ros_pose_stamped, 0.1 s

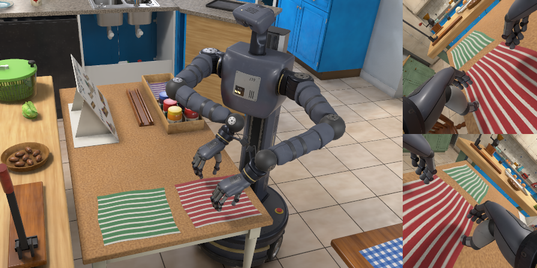R 556 87 54, 7 0 -100, 87 -49 6, 46, tips 15 16 124, 21 77 125, 4 77 125, -12 77 122, -28 80 109. L 663 229 52, 2 -7 -100, -70 71 -6, 46, tips 15 -17 124, 21 -77 125, 4 -77 126, -13 -78 122, -28 -79 109. Base. Camera 1704 746 1035, -73 -44 -52, -55 84 5
right_pose: {position: {x: 0.5562, y: 0.0870, z: 0.0535}, orientation: {x: 0.862, y: 0.506, z: 0.031, w: 0.016}}
right_gripper: {position: 0.0459}
right_thumb: {thumb_x: 0.0145, thumb_y: 0.0163, thumb_z: 0.1240}
right_index: {index_x: 0.0213, index_y: 0.0774, index_z: 0.1252}
right_middle: {middle_x: 0.0038, middle_y: 0.0771, middle_z: 0.1253}
right_ring: {ring_x: -0.0124, ring_y: 0.0774, ring_z: 0.1216}
right_little: {little_x: -0.0279, little_y: 0.0801, little_z: 0.1092}
left_pose: {position: {x: 0.6630, y: 0.2287, z: 0.0515}, orientation: {x: 0.380, y: -0.924, z: 0.035, w: 0.005}}
left_gripper: {position: 0.0456}
left_thumb: {thumb_x: 0.0146, thumb_y: -0.0165, thumb_z: 0.1243}
left_index: {index_x: 0.0209, index_y: -0.0771, index_z: 0.1254}
left_middle: {middle_x: 0.0038, middle_y: -0.0771, middle_z: 0.1255}
left_ring: {ring_x: -0.0126, ring_y: -0.0776, ring_z: 0.1215}
left_little: {little_x: -0.0279, little_y: -0.0791, little_z: 0.1091}
base: {forward: 0.0000, left: 0.0000, turn_left: 0.000}

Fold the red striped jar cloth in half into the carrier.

right_pose: {position: {x: 0.5567, y: 0.0887, z: 0.0498}, orientation: {x: 0.862, y: 0.506, z: 0.031, w: 0.016}}
right_gripper: {position: 0.0460}
right_thumb: {thumb_x: 0.0147, thumb_y: 0.0166, thumb_z: 0.1240}
right_index: {index_x: 0.0213, index_y: 0.0771, index_z: 0.1252}
right_middle: {middle_x: 0.0038, middle_y: 0.0770, middle_z: 0.1253}
right_ring: {ring_x: -0.0124, ring_y: 0.0776, ring_z: 0.1216}
right_little: {little_x: -0.0278, little_y: 0.0798, little_z: 0.1092}
left_pose: {position: {x: 0.6639, y: 0.2302, z: 0.0488}, orientation: {x: 0.381, y: -0.924, z: 0.035, w: 0.005}}
left_gripper: {position: 0.0458}
left_thumb: {thumb_x: 0.0148, thumb_y: -0.0169, thumb_z: 0.1243}
left_index: {index_x: 0.0209, index_y: -0.0767, index_z: 0.1254}
left_middle: {middle_x: 0.0038, middle_y: -0.0772, middle_z: 0.1255}
left_ring: {ring_x: -0.0126, ring_y: -0.0778, ring_z: 0.1216}
left_little: {little_x: -0.0279, little_y: -0.0793, little_z: 0.1091}
